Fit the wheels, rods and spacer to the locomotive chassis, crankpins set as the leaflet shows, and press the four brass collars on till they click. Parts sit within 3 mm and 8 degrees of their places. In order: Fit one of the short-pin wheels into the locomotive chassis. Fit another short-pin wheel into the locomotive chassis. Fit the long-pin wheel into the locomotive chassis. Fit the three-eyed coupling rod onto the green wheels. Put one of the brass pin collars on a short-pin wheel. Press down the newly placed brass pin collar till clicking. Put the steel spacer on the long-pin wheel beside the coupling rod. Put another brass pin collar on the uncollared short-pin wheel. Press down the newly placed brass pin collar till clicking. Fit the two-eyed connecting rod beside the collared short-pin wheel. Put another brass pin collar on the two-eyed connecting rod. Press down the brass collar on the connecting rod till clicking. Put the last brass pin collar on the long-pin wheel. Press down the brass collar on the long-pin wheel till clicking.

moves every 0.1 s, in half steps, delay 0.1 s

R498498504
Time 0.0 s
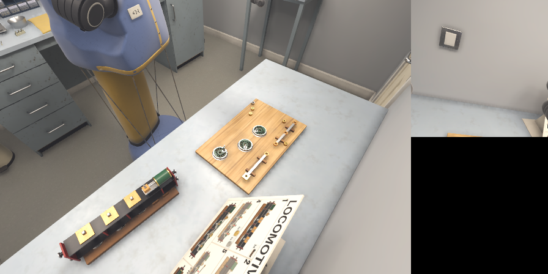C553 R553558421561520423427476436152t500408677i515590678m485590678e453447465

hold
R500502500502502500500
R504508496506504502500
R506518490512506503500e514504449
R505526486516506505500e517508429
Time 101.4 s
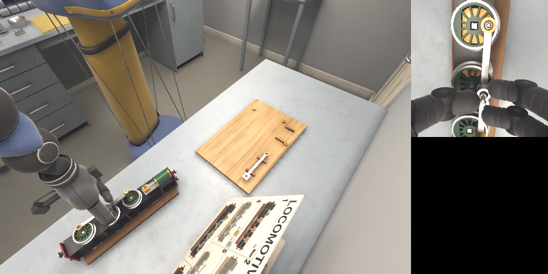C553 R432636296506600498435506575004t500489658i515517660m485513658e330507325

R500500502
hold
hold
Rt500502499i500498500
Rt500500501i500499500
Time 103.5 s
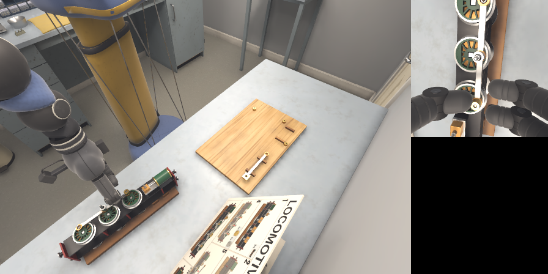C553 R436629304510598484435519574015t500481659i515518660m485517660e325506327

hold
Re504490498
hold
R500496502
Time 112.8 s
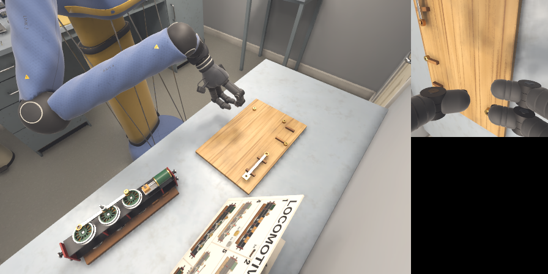C553 R524638393557579476446558562020t500478659i515521660m485521660e388600351

R515496513504500510500e571428445
R508498504505500512500e565410435
R504498498505502512500e553416445
R504498502505500512500e546434462
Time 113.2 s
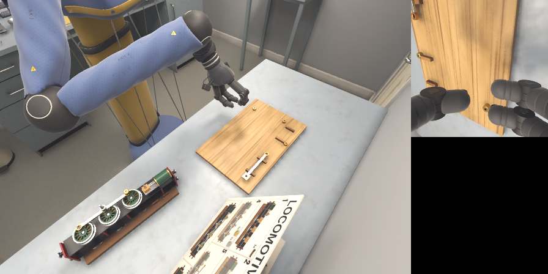C553 R527638395552583478443552563020t500478659i515521660m485521660e403588343

R506496506504500510500e543446474
R508496506504500510500e539452478
R508496508504500510500e535456482
R508498510506500510500e533460486
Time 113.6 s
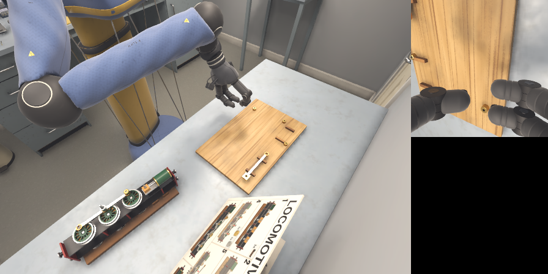C553 R529639395546587481440547565020t500478659i515521660m485521660e413576337

R510498508506500510500e531462487
R514498509507500514500e543454486
R519498515507498518500e561438487
R523500519509498520500e572432493
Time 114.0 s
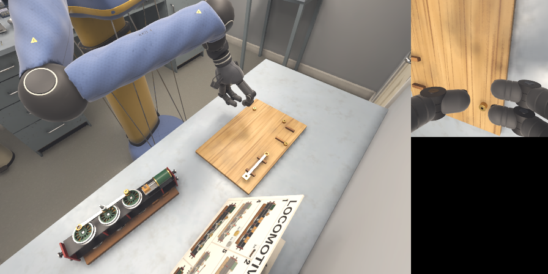C553 R531639397539591484437539567020t500478659i515521660m485521660e422567334

R525500519509500522500e570438497
R525500517509500522500e568442503
R525500517509500522500e564452509
R533508522511500527500e581452520
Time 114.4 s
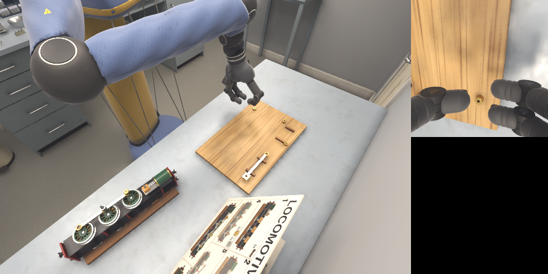C553 R536641400526596490431525568020t500478659i515521660m485521660e438554334

R548518532514500533500e608446537
R545524530511500529500e600448539
R531526523507500520500e570462531
R513516511502500510500e533478514
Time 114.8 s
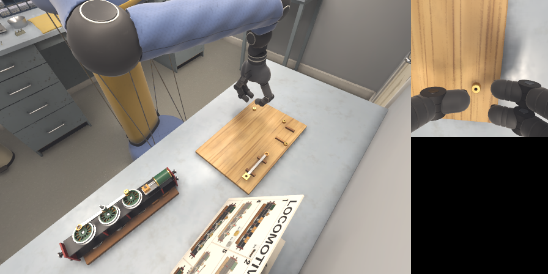C553 R544645405505600498428505570020t500478659i515521660m485521660e458543340

hold
R496498502
hold
R500498504
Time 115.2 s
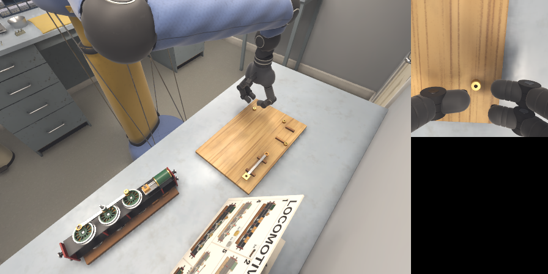C553 R546648407500600499428501570020t500478659i515521660m485521660e463540342

hold
hold
R500498502
R500498502
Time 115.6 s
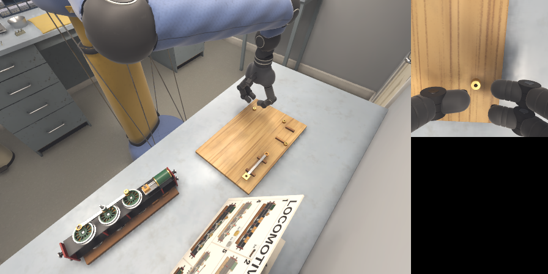C553 R546648407500600499428501569020t500478659i515521660m485521660e463540342

hold
hold
R506512504e508492504
R510526506502500500500e516480505
R510530506e520476507
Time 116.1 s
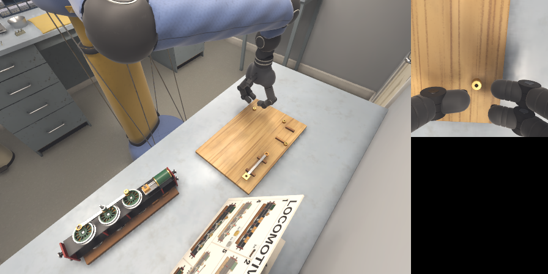C553 R547649407500600499428501570020t500478659i515521660m485521660e464540343

R506528504e516480505
R502522502e510486504
R498514502e506488502
hold
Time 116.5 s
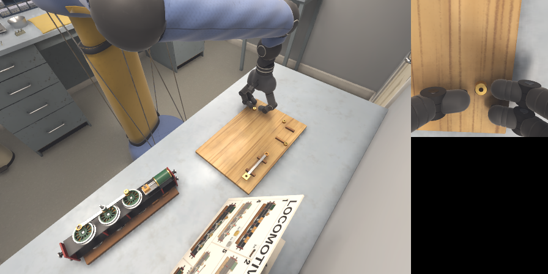C553 R548656407500600500428500570020t500478659i515521660m485521660e468535344

hold
Rt500499500
Rt500506500i500495500m500495500
hold
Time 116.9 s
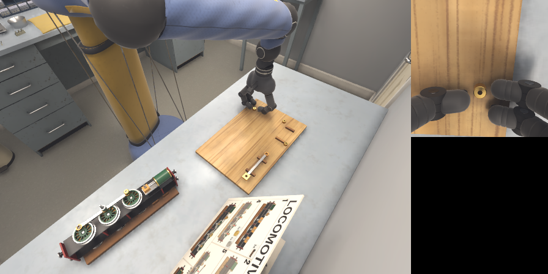C553 R548657407500600500428500570020t500478659i515521660m485521660e468534344

Ri500495500m500495500
Rt500503500i500495500m500495500
Rt500503500i500495500m500495500
Rt500498500i500500501m500495500
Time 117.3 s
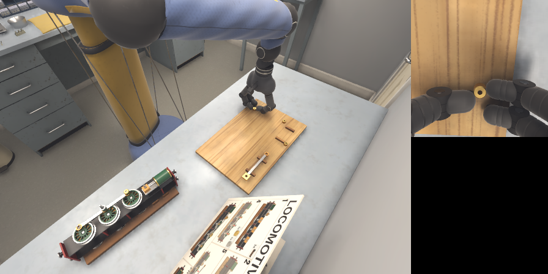C553 R548657407500600500428500570008t500484659i515515660m485515660e468534344

Ri500501500m500495500
Rm500495500
Rt500503499i500497499m500500499
Rt500506497i500496498m500500498
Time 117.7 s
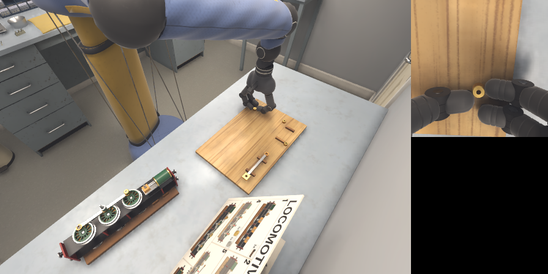C553 R548657407500600500428500570007t500483659i515515660m485509660e468534344

Rt500507497i500494498m500499498
hold
R498494502
R498488502m500499500
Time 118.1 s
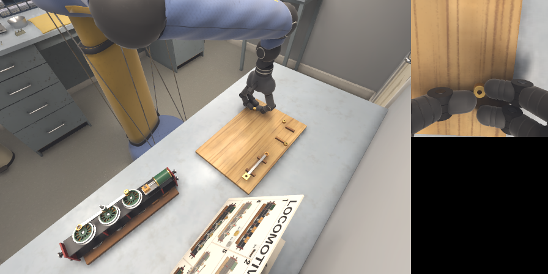C553 R548657407500600500428500570003t500485658i515514660m485508658e468534344

R500480502i500494498m500499500
R500476504m500499500e508476500
R500476504e510468500
R498476504e510466500
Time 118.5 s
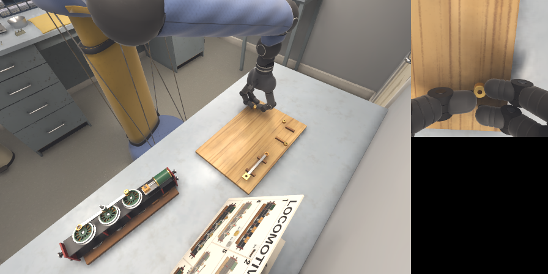C553 R548654407500600500428500570002t500486658i515514660m485507658e468531343

R498480504t500506497i500493497m500499500
R498488502
hold
hold
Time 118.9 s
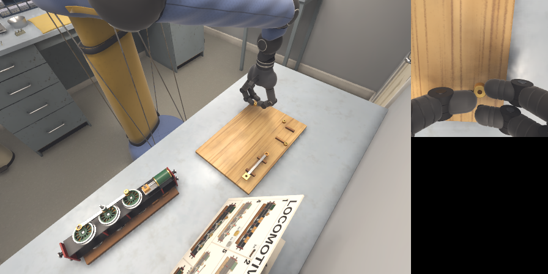C553 R548650407500600500428500570002t500486659i515514661m485506658e469526343

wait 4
R498496502
hold
hold
hold
R492482498
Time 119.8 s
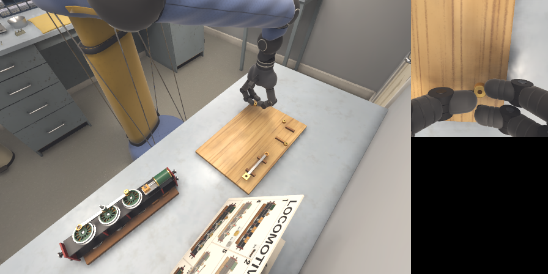C553 R548650407500600500428500570002t500486659i515514661m485506658e469526343

R484464491
R471454479e473466475
R457454470e471442471
R442456455e450444460
